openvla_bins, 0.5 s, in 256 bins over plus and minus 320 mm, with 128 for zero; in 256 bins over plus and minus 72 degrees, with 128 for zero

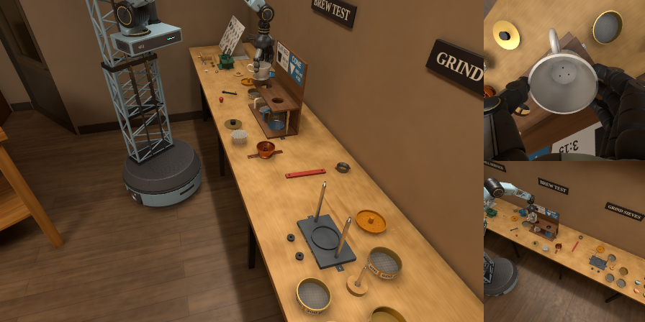R 116 -558 1703, -2 78 62, 47 -54 70, 103, tips 0 -67 176, 30 51 178, 0 60 178, -30 50 178. Base. Camera 1738, 0 -77 -63

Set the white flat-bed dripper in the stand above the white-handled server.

134 134 120 128 93 99 148 128 128 128 128 128 128 128 128 128 128 128 128 128 128 128
